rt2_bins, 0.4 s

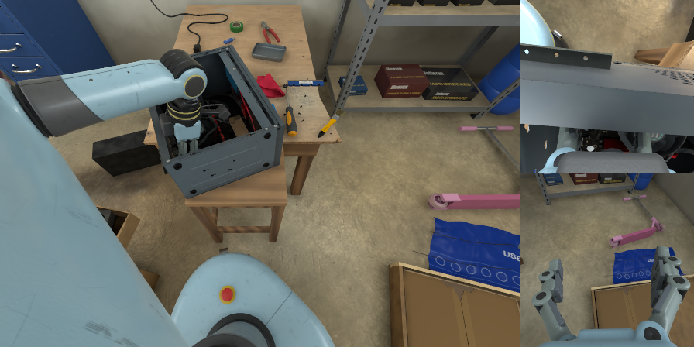R 526 -268 615, 83 21 -52, 36 -91 21, 104. L 221 415 510, -26 9 -96, 31 95 1, 20. Camera 127 47 980, 36 36 -86, 70 -71 0

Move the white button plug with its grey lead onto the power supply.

0 128 128 128 128 128 128 0 129 127 142 129 128 127 197
